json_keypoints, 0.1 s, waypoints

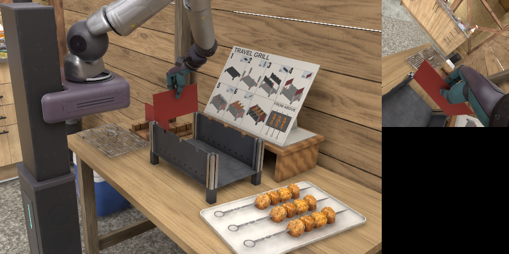R 417 69 253, 6 9 -99, -23 97 8, 0, tips 16 40 123, 21 54 125, 4 49 124, -13 46 121, -27 49 109. Base. Camera -404 -1077 686, 57 73 -37, 79 -61 2
{"arm": {"points": [410.2, 57.6, 372.7, 419.7, 59.0, 252.6, 415.0, 78.4, 254.2], "thumb": [16.3, 40.5, 123.4], "index": [21.0, 53.7, 125.5], "middle": [4.1, 49.1, 124.5], "ring": [-12.7, 45.7, 121.4], "little": [-27.5, 49.1, 109.3]}, "base": [0.0, 0.0, 0.000]}

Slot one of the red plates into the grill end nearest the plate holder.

{"arm": {"points": [408.1, 62.4, 373.2, 418.2, 64.8, 253.2, 412.4, 83.9, 254.8], "thumb": [14.6, 73.5, 105.4], "index": [19.0, 31.3, 113.5], "middle": [5.2, 35.8, 115.7], "ring": [-11.9, 43.6, 119.9], "little": [-27.4, 49.1, 109.3]}, "base": [0.2, 0.3, 0.000]}
